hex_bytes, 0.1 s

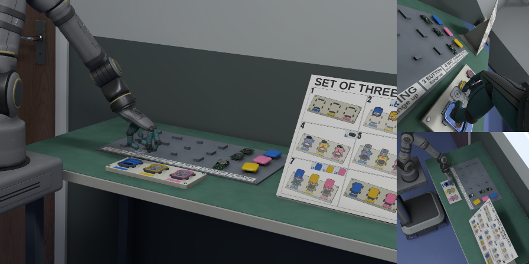R -110 468 1576, 1 100 0, 89 0 -46, 14, tips 14 20 91, 14 57 92, 5 37 55. Base. Camera 503, 1 25 97, 100 -6 0

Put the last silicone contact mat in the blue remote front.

7EA7EE81F7F07F3817FFF800800800800800800800800800800800800
